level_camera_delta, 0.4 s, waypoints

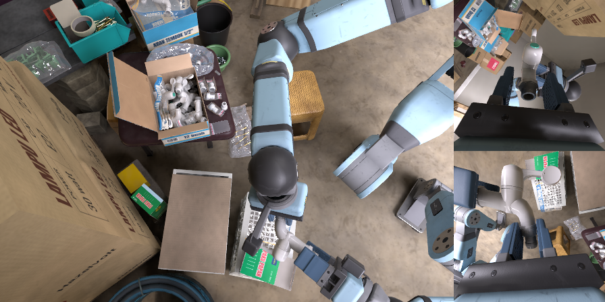R 107 592 100, 22 95 -20, -92 27 27, 25. L 153 606 20, -77 13 63, -36 -90 -25, 48. Camera 1311, 0 93 37, 100 0 0

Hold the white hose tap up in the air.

R500500500500500500475 L500501500500500500452
